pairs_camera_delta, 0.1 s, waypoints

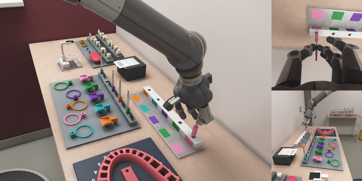R 203 86 742, 29 67 68, -46 -53 71, 0, tips 0 -14 177, 30 39 179, 0 10 177, -30 25 178. Base. Camera 1463, 4 -83 -56

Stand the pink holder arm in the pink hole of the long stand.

position x=+0 y=+9 z=+6 rotation rx=-0.2 ry=+0.1 rz=+0.0 thumb thumb_x=+0 thumb_y=+14 thumb_z=-6 index index_x=+0 index_y=+0 index_z=+0 middle middle_x=+0 middle_y=-22 middle_z=-11 ring ring_x=+0 ring_y=+0 ring_z=+0 | base forward=+0 left=+0 turn_left=+0.0
